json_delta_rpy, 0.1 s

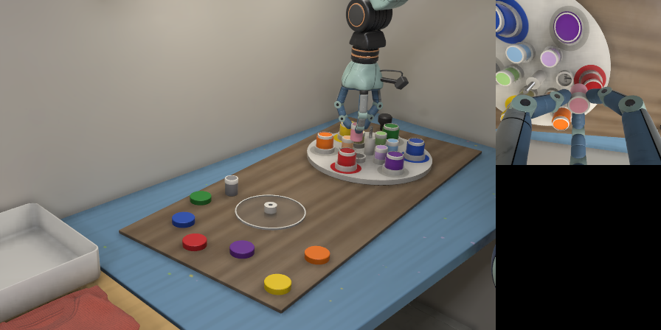R 432 -101 121, 0 2 -100, 39 92 2, 23, tips 0 -19 146, 17 10 145, -17 10 146. Base. Camera -228 1122 628, 57 -71 -41, -78 -63 1

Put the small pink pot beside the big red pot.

{"arm": {"position": {"x": 1.3, "y": -6.6, "z": -10.9}, "grip": 0.06}}
